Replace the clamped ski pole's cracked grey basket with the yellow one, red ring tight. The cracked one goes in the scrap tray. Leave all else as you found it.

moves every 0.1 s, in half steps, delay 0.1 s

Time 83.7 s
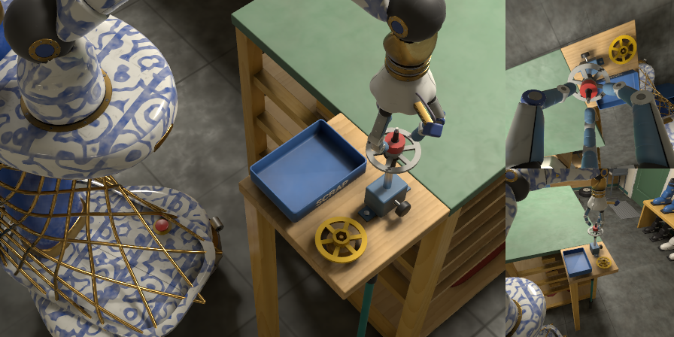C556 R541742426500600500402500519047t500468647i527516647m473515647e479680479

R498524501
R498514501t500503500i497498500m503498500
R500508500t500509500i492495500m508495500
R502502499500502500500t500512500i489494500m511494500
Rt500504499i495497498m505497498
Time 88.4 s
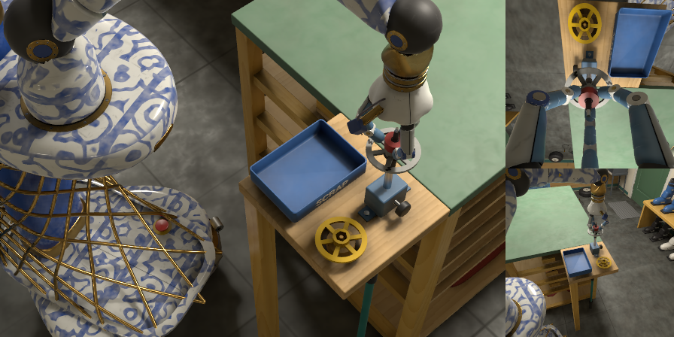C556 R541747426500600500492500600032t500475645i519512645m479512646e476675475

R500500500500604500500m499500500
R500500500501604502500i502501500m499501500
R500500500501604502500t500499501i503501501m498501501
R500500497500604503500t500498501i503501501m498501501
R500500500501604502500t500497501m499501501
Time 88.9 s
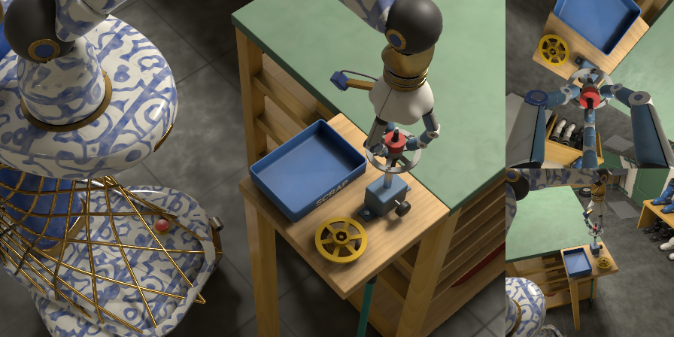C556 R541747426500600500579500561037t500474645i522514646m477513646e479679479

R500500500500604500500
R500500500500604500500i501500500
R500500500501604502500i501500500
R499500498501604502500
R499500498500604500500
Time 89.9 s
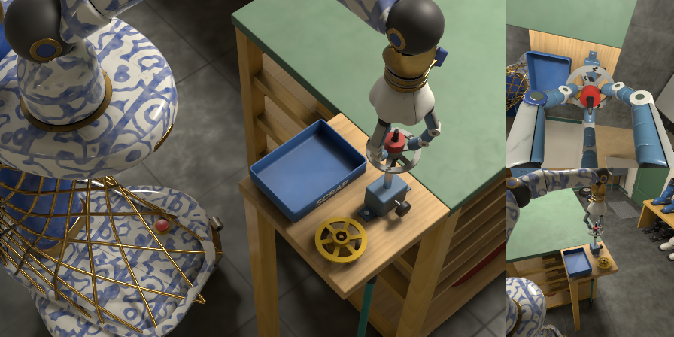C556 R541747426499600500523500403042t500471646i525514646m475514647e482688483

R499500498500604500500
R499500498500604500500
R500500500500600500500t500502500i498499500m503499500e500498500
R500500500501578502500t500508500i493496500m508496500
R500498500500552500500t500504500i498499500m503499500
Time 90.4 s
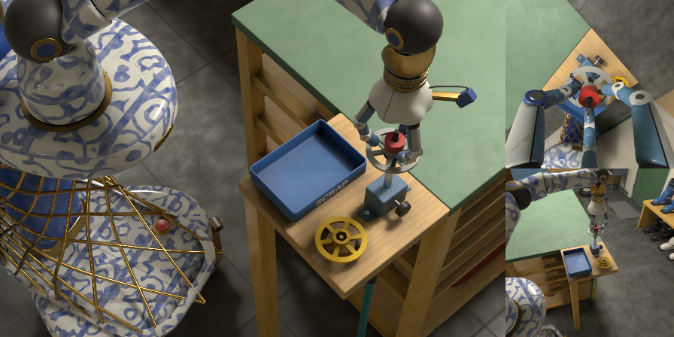C556 R541747426500600500431500427041t500472646i524514646m475514647e483691484

R500500500500530500500t500508497i489493495m511494495
R500500500500514500500t500517492i478487487m522487487
Rt500527485i468481477m532482477
Rt500528484i468482476m532482476
R500498500500500500500t500527484
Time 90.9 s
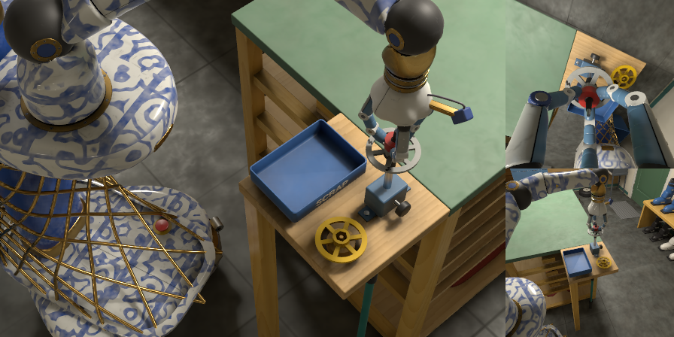C556 R541747426500600500414500449024t500479645i517510644m483510644e483691484

hold
R499498498500494500500
R499496498500456500500t500526485m531481476
R499496498499416498500
R497496500499400498500
R498496501500398500500
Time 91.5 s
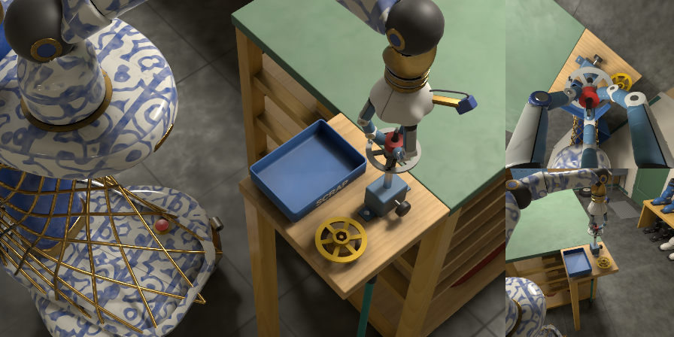C556 R541747426500600500435500424024t500479645i516510644m483509644e483690483

R498496501500396500500
R497496500502396499500
R497496500502396499500
R497496500499396498500
R497496500499398498500
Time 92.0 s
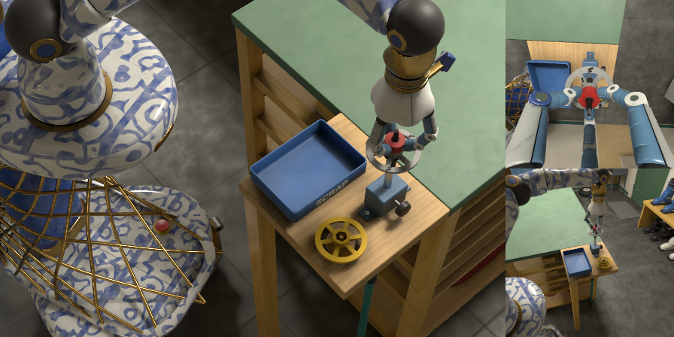C556 R542747426500600500528500404024t500479645i517510644m483509644e481685482

R496496501500398500500i469480476
R496496501500396500500
R497496500500396500500
R497496500500396500500
R496496501502396499500
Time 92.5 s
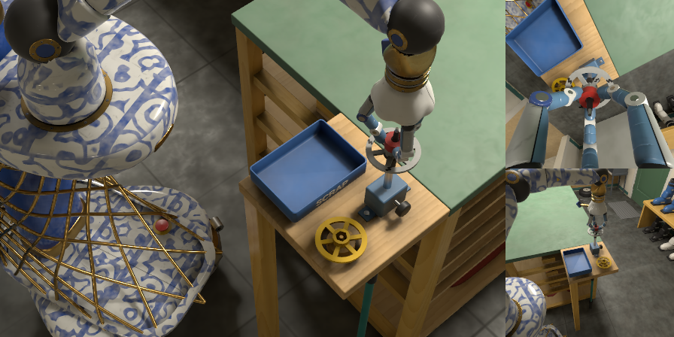C556 R542747426500600500596500471024t500479645i517511645m483510644e479681480

R496496501500398497500
R497496500499398498500
R497496500500396500500
R497496500500396500500
R497496500499398498500
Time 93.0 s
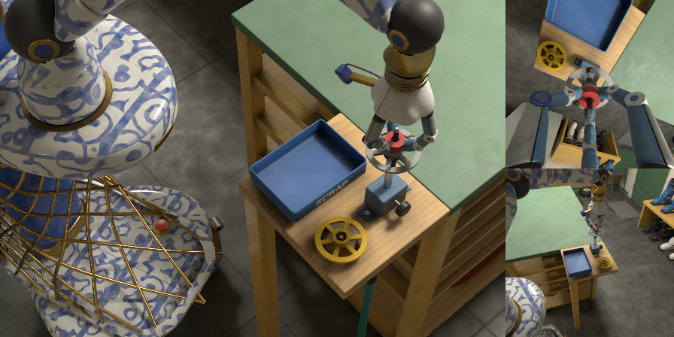C556 R542747426500600500577500564024t500479645i517511645m483510644e477677477

R497496500499398498500e495492497
R497496500500396500500
R497496500500396500500e499498498
R497496500499396498500
R497496500499404498500t500520489i476483483m525486483
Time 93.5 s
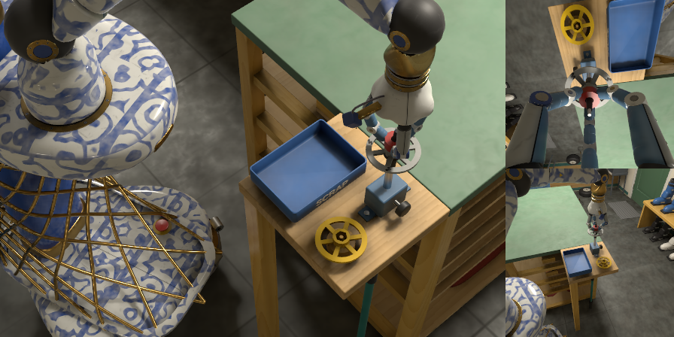C556 R541747426500600500489500599024t500479645i517511644m483510645e476675475

R499496498500442500500t500507497i491494496m509495496
R499496498500486500500t500499500i500501500m500501500
R499496498500516500500i501501500m499501500
R499498498500536500500t500499500i501501500
R500500500500566500500t500498500i502501500m499500500
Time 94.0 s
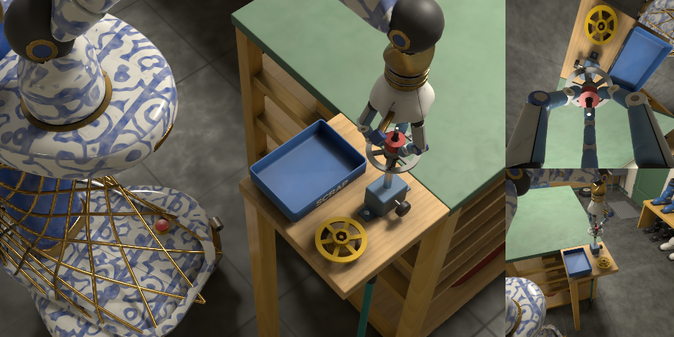C556 R541746426500600500451500587029t500477645i518512645m480511645e476673474

R500500500500594500500
R500500500501606502500m499499499
R498500501501608502500
R500500500500608500500
R500500500500606500500t500501500
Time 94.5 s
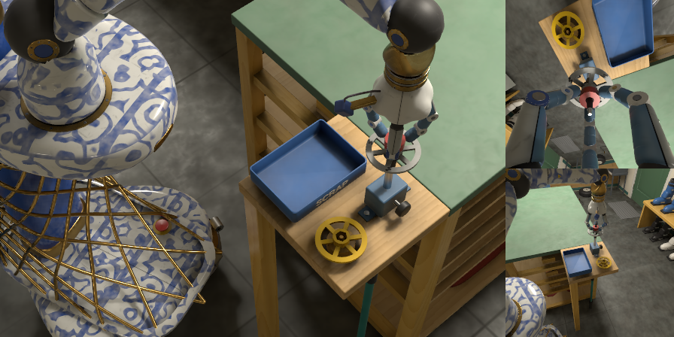C556 R541746426500600500533500594033t500475645i520513645m479512645e478677477

R499500498501606502500
R499500498501608502500
R500500500501608502500
R500500500501606502500
R499500498500606500500
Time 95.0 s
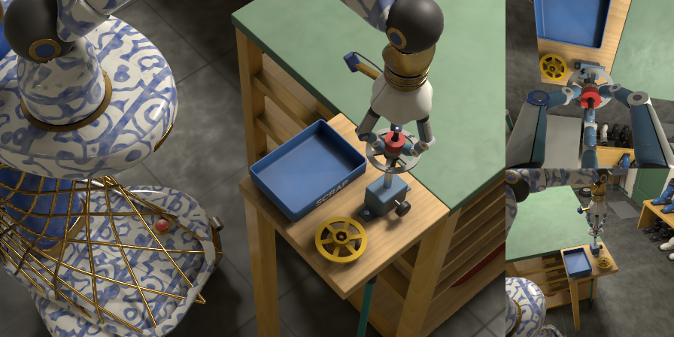C556 R541746426500600500598500520032t500476645i520513645m479512645e480682480

R500500500500608500500t500498500i502501500m499501501
R500500500501608502500
R500500500501608502500m499501501
R500500500500608500500t500498501i502501501m498501501
R500500500500606500500t500498501i502501501m498501501
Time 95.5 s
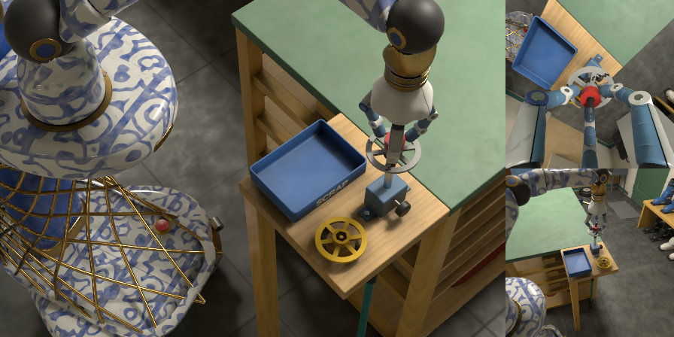C556 R541746426500600500568500427036t500474645i522514645m478513646e482686482

R499500498500606500500t500498501i502501501m498501501
R499500498500608500500i502500500m498501500
R500498500501608502500t500499500m499501500
R500498500501606502500t500499500i501500500
R499500498500606500500e501504502
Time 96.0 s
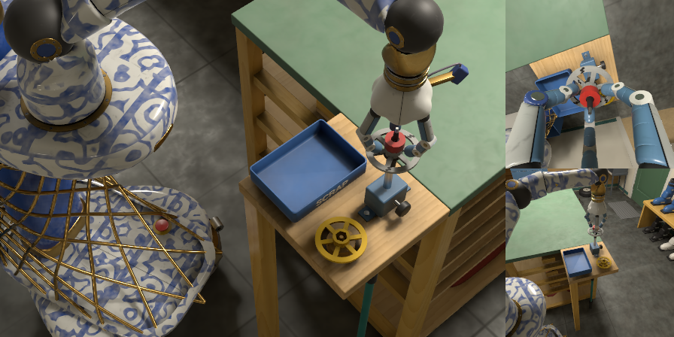C556 R541746426500600500472500404041t500472646i525514646m475514646e483690483

R500500500500602500500t500502500i498499500m502499500
R500500500500580500500t500508500i493496500m507496500
R500500500500552500500t500504500i498499500m502499500
R498498501500530500500t500508497i489494496m511494496
R500500500500514500500t500518491i477487487m523487487
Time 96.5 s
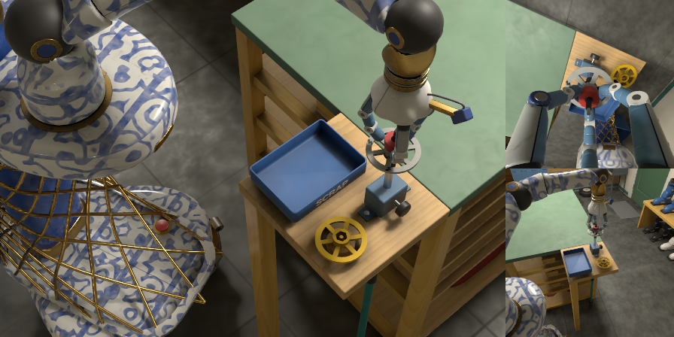C556 R541746426500600500411500454032t500476646i521512646m479512646e483692484

Rt500527484i467481476m533481476
R499498498500502500500t500528484i467481475m532481475
Rt500522489i473484482m526484482
Rt500519491i477487486m522487486
hold
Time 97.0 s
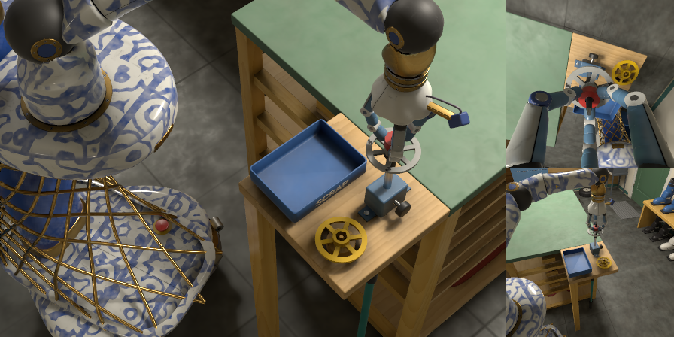C556 R541746426500600500408500460025t500478645i517510645m483510645e484692484

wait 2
R499496498
hold
Rt500521489i476485484m524486484
Rt500524487i473483481m527484481
Rt500527485i470482477m530483477
R499496498500476500500t500528484i468481476m532482476
R499496498500434500500
R499496498500406500500
R499496498499398498500
R500496500500396497500
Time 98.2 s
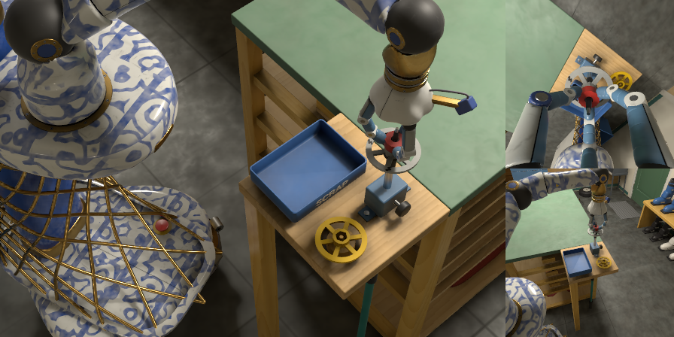C556 R541746426500600500433500426024t500479645i517510645m483509645e483690483

R498496501500396500500
R497496500500396500500
R498496501499396498500
R497496500499396498500
R497496500500396500500i469480475
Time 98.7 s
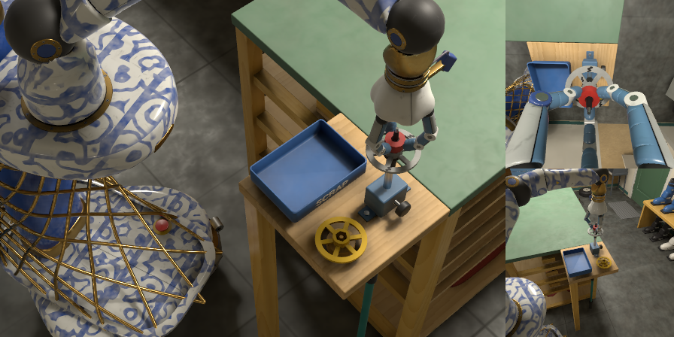C556 R542746426500600500526500403024t500479645i517510645m483509645e481686482

R497496500500398500500
R497496500500398500500
R497496500500396500500
R497496500502396499500
R496496501500396497500
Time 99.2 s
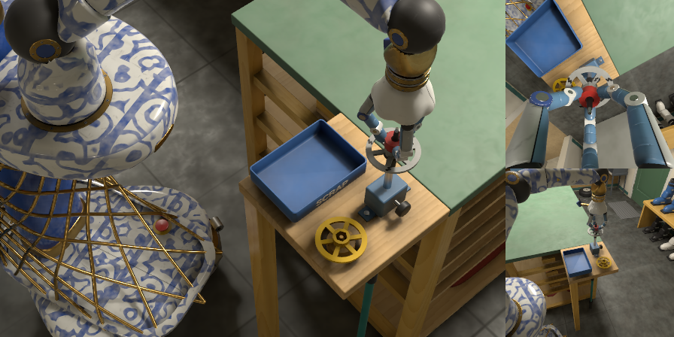C556 R542746426500600500595500468024t500479645i518510645m484510645e480682480

R496496501499396498500
R497496500499398498500
R497496500500398500500
R497496500500396500500
R497496500499396498500
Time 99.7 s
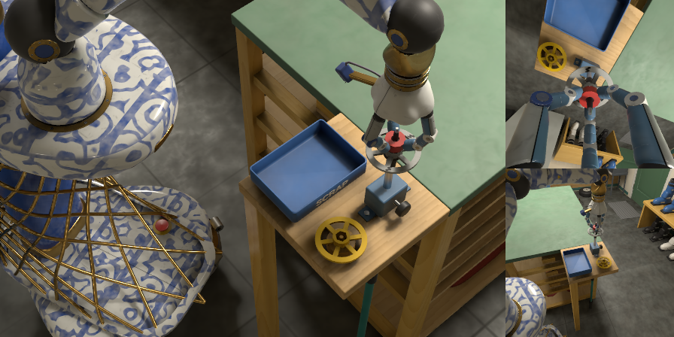C556 R542746426500600500579500562024t500480645i517511645m483510645e478677477

R496496498499396498500
R496496498500398500500e496492495
R497496500500398500500t500526485i469478475m532481475
R497496500499396498500
R497494500499420498500t500514494i483488490m518490490
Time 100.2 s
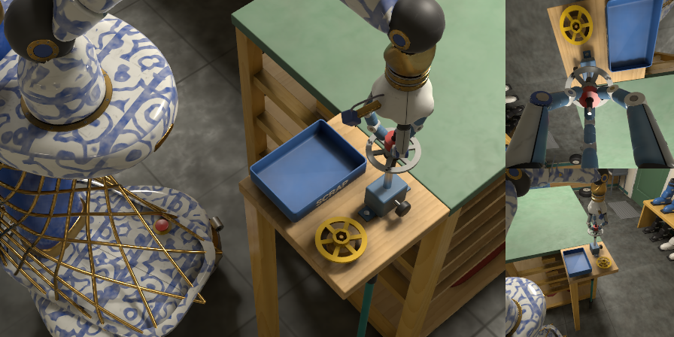C556 R542746426500600500492500600024t500479645i517511645m483510645e476674475

Rt500501500i499500500m501500500
R499496498500502500500t500499500i501501500m500501500
R499496498500524500500i501501500m499501500
R499498498500550500500t500499499i501500499
R497500500501580502500t500498499i502501499m499500499
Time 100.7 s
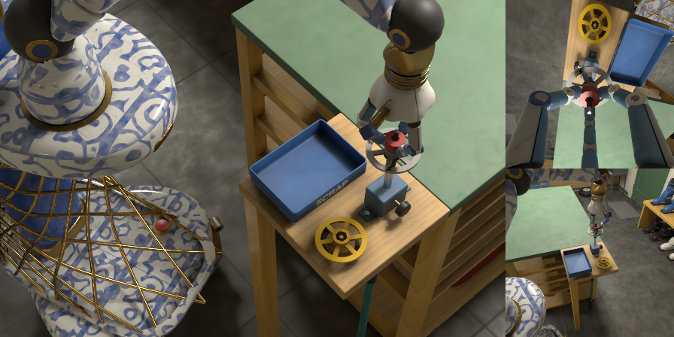C556 R541746426500600500465500594030t500477646i519512646m480512646e475673474

R500500500501598502500t500497500i503502500m498500499
R500500500501604502500t500499500i502501500
R500500500501604502500
R500500500501604502500
R500500500500604500500t500499500i502501500m499501500
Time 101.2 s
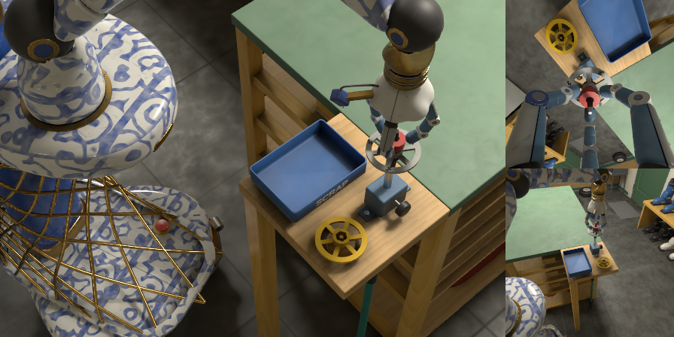C556 R541746426500600500551500586034t500475645i521513645m478512645e478677477

R500500500500604500500t500497501i503501501m498501501
R500500500501604502500m497502501
R500500500501604502500t500497501i502501501
R500500500501604502500
R499498498501604502500
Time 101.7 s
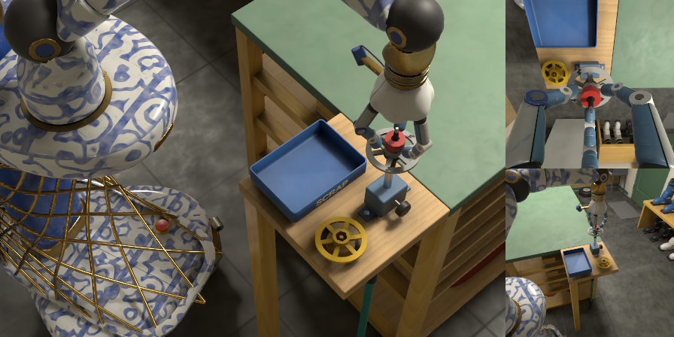C556 R541746426500600500600500504040t500472646i524514646m476514646e480682480

R499500498501604502500i501500500
R500500500500604500500
R500500500500604500500
R500498500500604500500
R500500500501604502500
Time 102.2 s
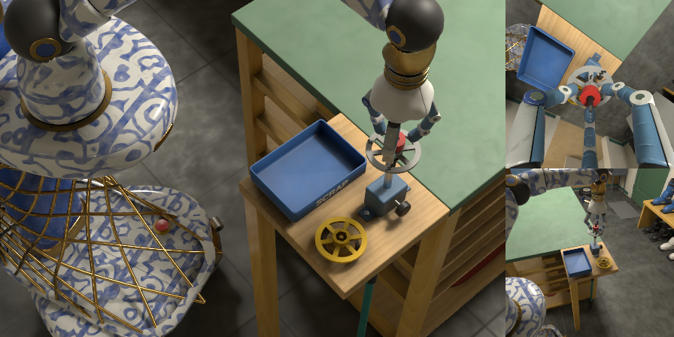C556 R541745426500600500557500418042t500471646i525514646m475514646e481686482

R500500500501604502500
R499500498500604500500
R499500498500604500500
R500498500501604502500
R500498500501604502500
